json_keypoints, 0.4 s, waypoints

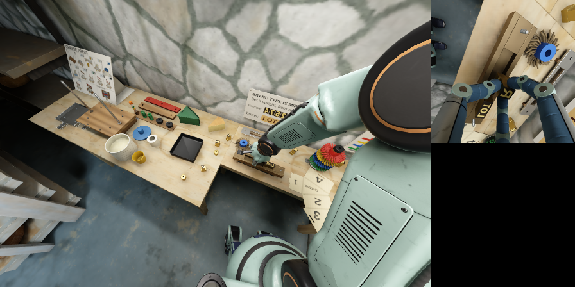R 392 80 95, 27 0 -96, 92 -29 26, 14, tips 0 -12 145, 14 7 146, -16 8 146. Base. Camera 41 221 717, 53 9 -84, 16 -99 0
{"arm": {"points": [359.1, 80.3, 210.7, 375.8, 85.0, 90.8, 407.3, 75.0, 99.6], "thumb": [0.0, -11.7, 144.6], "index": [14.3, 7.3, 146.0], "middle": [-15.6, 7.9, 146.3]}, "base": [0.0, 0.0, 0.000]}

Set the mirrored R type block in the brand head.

{"arm": {"points": [352.1, 74.6, 200.2, 378.9, 72.6, 82.8, 397.3, 67.3, 88.8], "thumb": [0.0, -3.7, 140.6], "index": [-8.6, 0.5, 133.7], "middle": [8.2, 1.1, 133.3]}}
